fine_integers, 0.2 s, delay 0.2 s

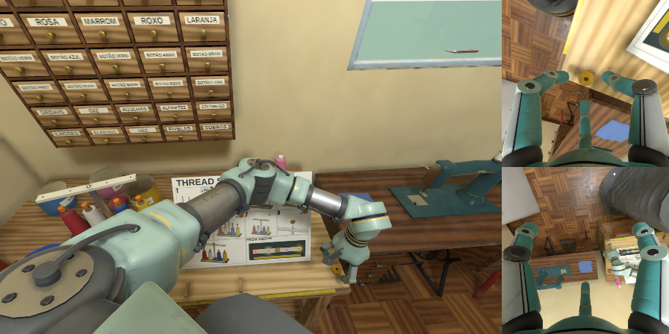R 336 -340 1405, 0 0 -100, 0 100 0, 142, tips 0 -82 147, 71 41 147, -71 41 147. L 489 -12 896, 0 0 -100, -7 100 0, 58, tips 0 37 147, 32 -18 146, -32 -19 147. Base. Camera 96 46 1535, 63 43 -65, 57 -82 0
33597,-33956,140463,-5,-31381,-7,14210,0,-8185,14667,7072,4081,14673,-7073,4082,14673,48936,-1180,89632,1068,-31351,12,5768,0,3671,14666,3188,-1812,14649,-3200,-1884,14654,0,0,0

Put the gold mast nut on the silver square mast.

33601,-33958,140465,-5,-31389,10,14210,0,-8180,14669,7068,4079,14675,-7068,4079,14675,48837,-908,87399,1066,-31350,9,4507,0,2927,14664,2562,-1492,14648,-2568,-1510,14653,0,-1,0
